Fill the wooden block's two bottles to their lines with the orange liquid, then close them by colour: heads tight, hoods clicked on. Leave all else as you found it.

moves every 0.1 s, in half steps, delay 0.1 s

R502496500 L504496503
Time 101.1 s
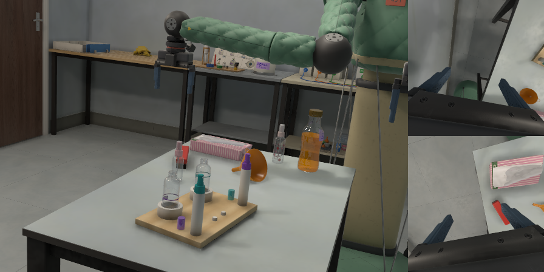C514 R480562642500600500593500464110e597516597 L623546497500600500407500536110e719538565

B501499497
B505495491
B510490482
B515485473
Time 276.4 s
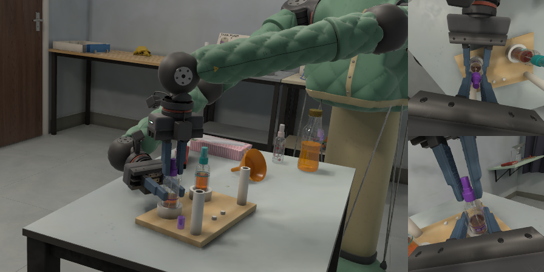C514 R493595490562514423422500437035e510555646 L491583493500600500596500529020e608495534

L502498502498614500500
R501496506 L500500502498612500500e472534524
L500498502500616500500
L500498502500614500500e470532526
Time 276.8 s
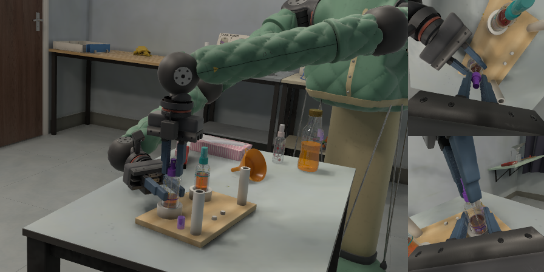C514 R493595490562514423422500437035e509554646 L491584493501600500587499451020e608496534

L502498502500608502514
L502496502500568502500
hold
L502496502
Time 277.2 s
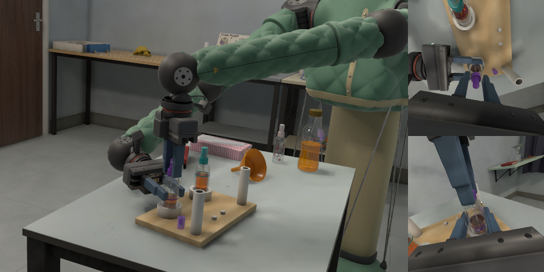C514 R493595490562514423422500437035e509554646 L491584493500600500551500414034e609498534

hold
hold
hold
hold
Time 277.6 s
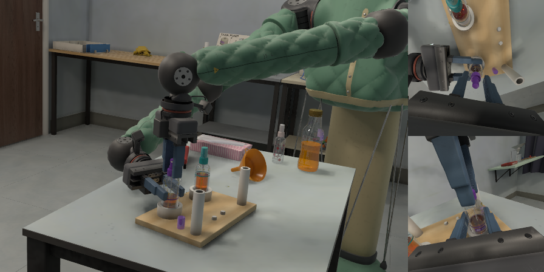C514 R493595490562514423422500437035e509554646 L491584493500600500552500414034e609498534

L504496503
hold
hold
hold
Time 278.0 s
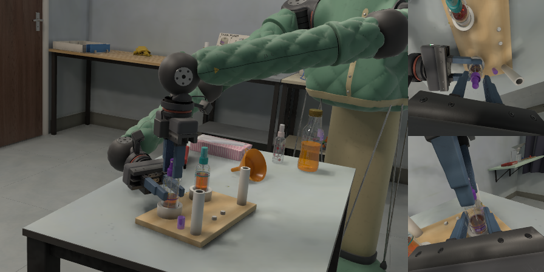C514 R493595490562514423422500437035e509554646 L491584493500600500552500414034e609498534

L502494502500456500500e466516526
L504494503500412500500
L502494502500390500500e468516526
L504498503500390500500
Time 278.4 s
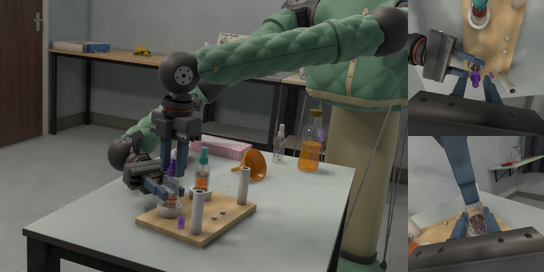C514 R493595490562514423422500437035e509554646 L491584493500600500586500450034e609496534

L502496502500388500500e466518526
L504496503500386500500
L504496503500388500500e468518524
L504498503500388500500
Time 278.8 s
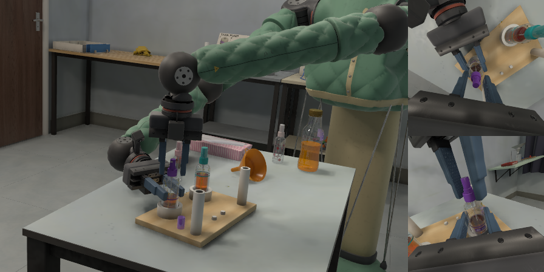C514 R493595490562514423422500437035e509554646 L491584493500600500596500527034e609495534

L502496502500388500500e468518526
L502494502500386500500
L502494502500388500500
L504496503500386500500e468520524
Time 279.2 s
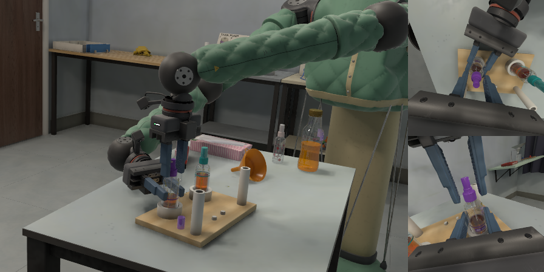C514 R493595490562514423422500437035e509554646 L491583493500600500548500588034e608494534

L504496503500388500500
L502494502498386500500e468516526
L503498505500386500500
L501496504500386500500e466520526
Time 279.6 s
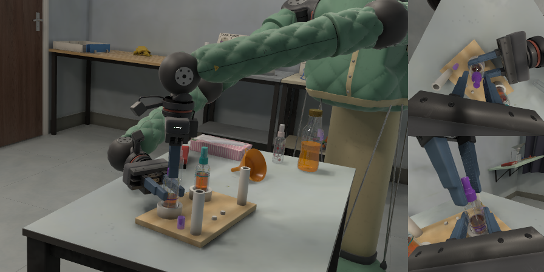C514 R493595490562514423422500437035e509554646 L491584493500600500469500595034e607492535

L502496502500388500500
L502494502500390500500e468520526
L504496501500386502500
L502494502500386502500e469520522
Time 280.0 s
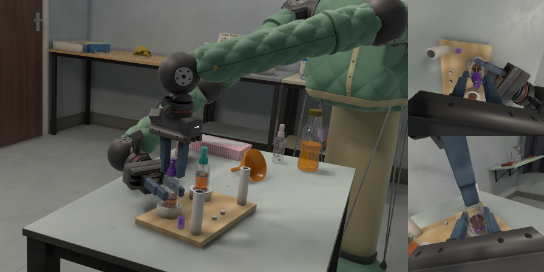C514 R493595490562514423422500437035e509554646 L491583493500600500411500545034e607490535

L502498502500388500500
L500494502500396500500e462522527
L504498503500432500500
hold
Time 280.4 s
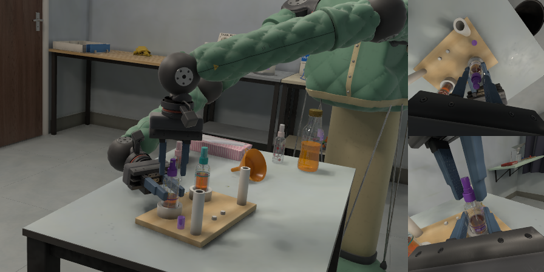C514 R493595490562514423422500437035e509554646 L491584493500600500403500478034e606488536

hold
L502494502498500500482
hold
L502496502500500500500
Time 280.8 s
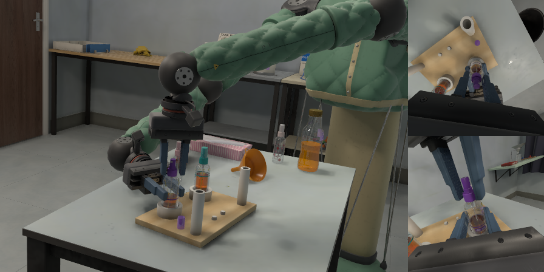C514 R493595490562514423422500437035e509554646 L491583493500600499403500476021e605487536

hold
L502496502500508500500
L504498503500544500493
L504498503500584500504
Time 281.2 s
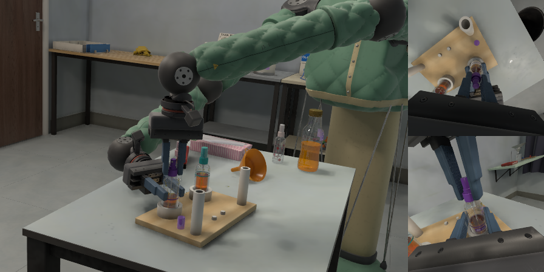C514 R493595490562514423422500437035e509554646 L491584493500600500401500488020e606488536

L504498503500606500500e477542517
L504498503500610500500
L504498503500610498500e475542521
L506498503500612498500
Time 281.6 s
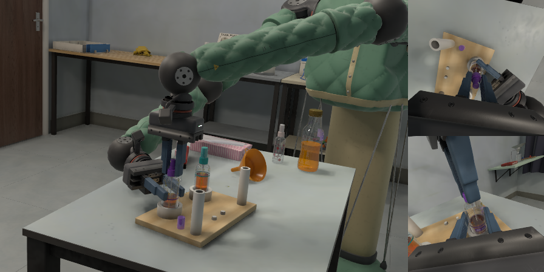C514 R493595490562514423422500437035e509555646 L491584493500600499420500560020e607490535

L504498503500612498500e473536522
L504498501500612498500
L504498501500612498500
L506500501500612498500e475544521
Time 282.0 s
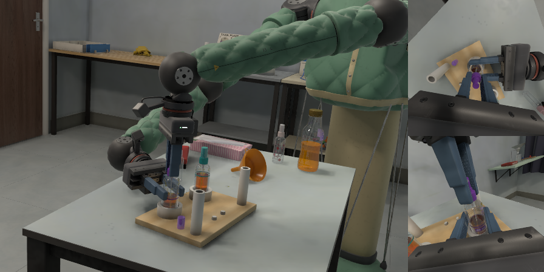C514 R493595490562514423422501437035e509554646 L491584493499600499488500599020e608492534

L506498501500612498500
L504498501498610498500e468532524
L504498501498610498500
L504498501498612498500
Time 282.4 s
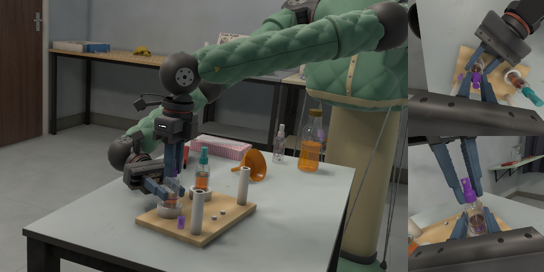C514 R493595490562514423422501437035e509554646 L491584493499600500562501578020e608494534

L504498501498612498500e468536524
L504498501498612498500
L504498501498612498500e468528526
L504498501498614498500
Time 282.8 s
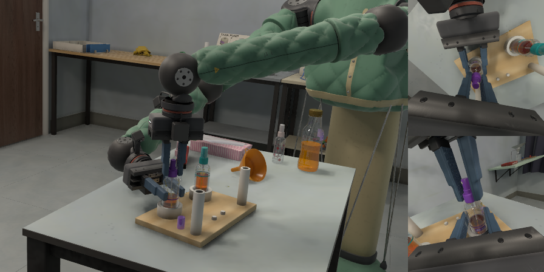C514 R493595490562514423422501437035e509554646 L491584493499600500599501511020e609496534

L504498501498614500500e468526524
Re525484463 L502498500498604500500
L504498501498570500500
hold
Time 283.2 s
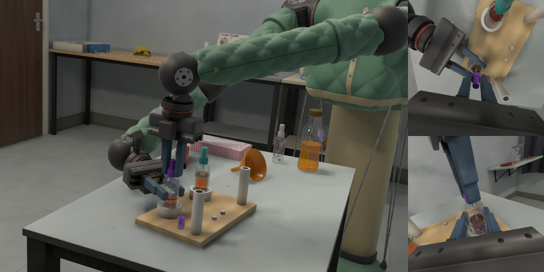C514 R493595490562514422422500438035e509555647 L491584493500600500585500447021e609497534

hold
hold
L502498502498502500518
hold
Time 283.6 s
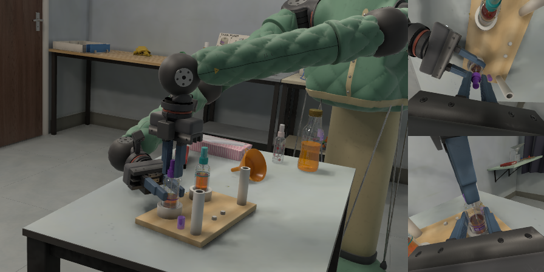C514 R493595490562514422422500438035e509555647 L491584493500600500583500445020e609497534

hold
hold
L504494503500502500500
L504484503
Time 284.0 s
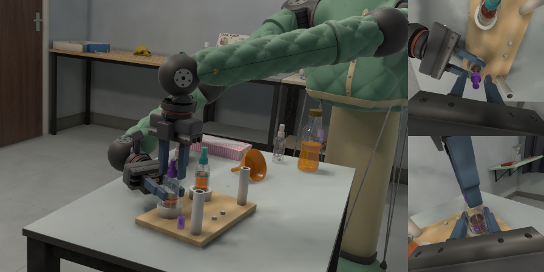C514 R493595490562514423422500437035e509554646 L491584493500600500583500444039e609497534

L502474502
L502458502500498500500
L504448503500492500492
L504444501500478500500e475490517
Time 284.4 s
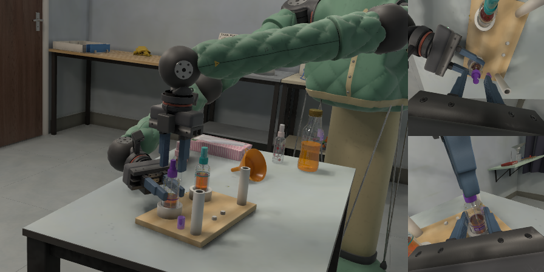C514 R493595490562514423422500437035e509554646 L491577493500600500584500446039e610493533

L504452499500462500500e475494519
L505464497500444500500e469500520
L505478495500428500500
L505484493498420500500
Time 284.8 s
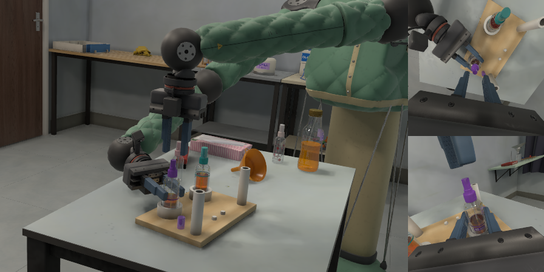C514 R493595490562514423422500437035e509554646 L491570492500600500598500480031e611488532

L507488493500416500500
L507488491500416500500e471516520
L507492491500416500500e469516522
L507492493498416500500e471518522
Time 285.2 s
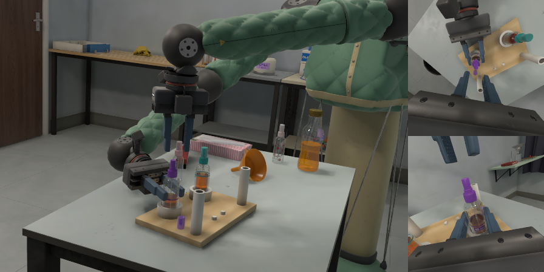C514 R493595490562514423422500437035e509554646 L492569489500600500592500539031e611486532

L507494491500414500500e469524522
Re526482457 L508492489500416500500e469520522
L508494489500416500500e470520524
L507496491500416500500e468522524
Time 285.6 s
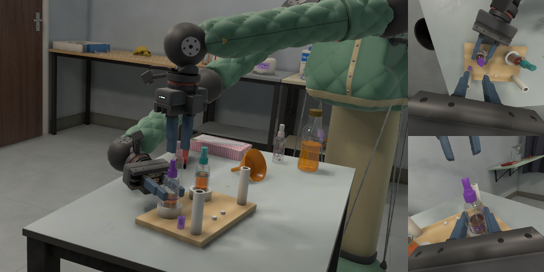C514 R493595490562514423422500437035e509554646 L493568487500600500554500584031e611485532

L507498491500416500500
L507498491498414500500
L509502491500416500500
L509502491500416500500e468528524
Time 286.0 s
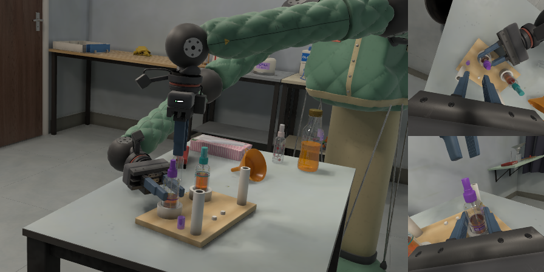C514 R493595490562514423422500437035e509554646 L494569485500600500496500600031e611485532

L507502491500416500500e464526525
Re527490463 L505500493498416500500e464526523
L507504493498416502500e467530522
Re525492465 L507504493500418502500e466534524
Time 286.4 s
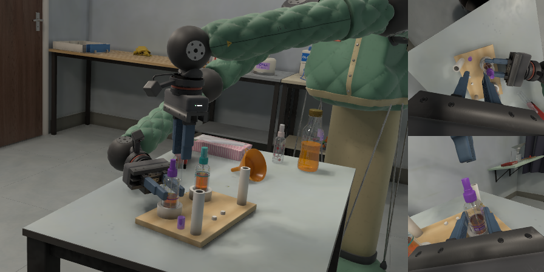C514 R493595490562514423422500437035e508555647 L496571483500600499440500580031e610484533

L505502491500416500500e464536525
L507502491500414500500e464532525
L508512497500418500500e466540524
L507506495500418500500e464538523
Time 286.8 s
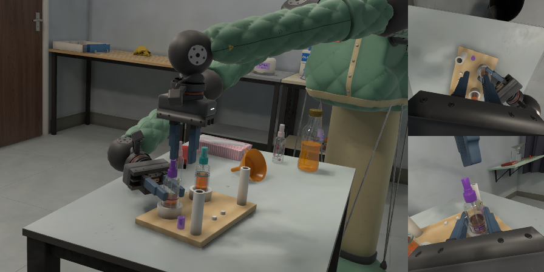C514 R493595490562514423422500437035e509554646 L496572480500600500405500532031e610485533

L507506495500416500500
L507506495500414500500
L506506497498416500500e462536525
L505506497498418500500
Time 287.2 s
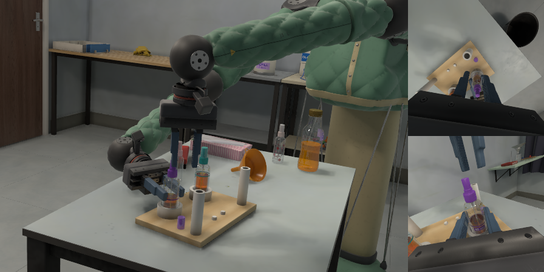C514 R493595490562514423422500437035e509554646 L497575479501600500404501473031e609486533

L505506497498418502500
L504516499500424502500e460542527
L506524497500436500500
L502536500500456500500
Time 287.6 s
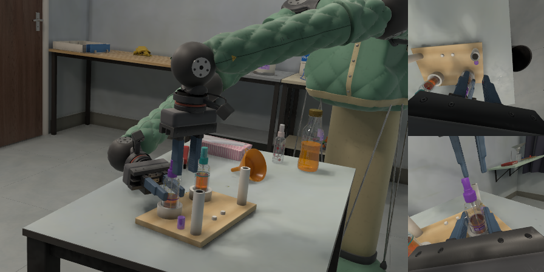C514 R493595490562514423422500437035e509554646 L498578478500600500431500428031e608487534

L504552501500472500500
L506560503
L506558503498496500500
L505542505
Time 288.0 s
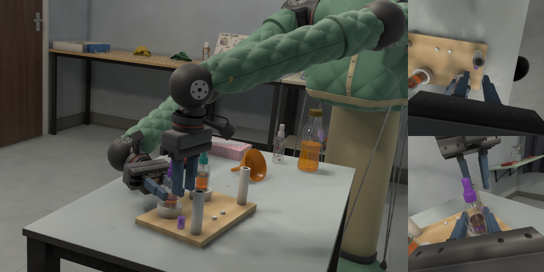C514 R493595490562514423422500437035e509554646 L498590477500600500441500419031e606495536

L503526505
L503506505
hold
L504496503
